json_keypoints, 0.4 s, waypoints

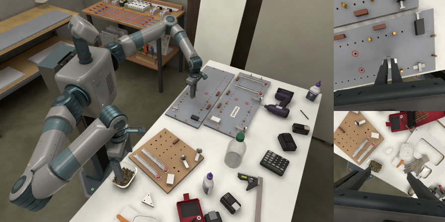R 424 -398 1165, 0 0 -100, 18 -98 0, 122. L 530 387 886, 0 -1 -100, -32 -95 1, 11. Base. Camera 750 -828 1971, -23 67 -71, 95 30 -2
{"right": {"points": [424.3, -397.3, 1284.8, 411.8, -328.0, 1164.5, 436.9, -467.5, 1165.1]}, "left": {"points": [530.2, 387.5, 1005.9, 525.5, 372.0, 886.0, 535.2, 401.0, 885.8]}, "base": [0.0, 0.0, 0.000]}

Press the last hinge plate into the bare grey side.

{"right": {"points": [424.4, -396.9, 1285.1, 411.9, -327.6, 1164.8, 437.0, -467.2, 1165.4]}, "left": {"points": [514.8, 548.9, 1001.7, 511.9, 539.5, 881.7, 517.1, 558.8, 881.8]}}
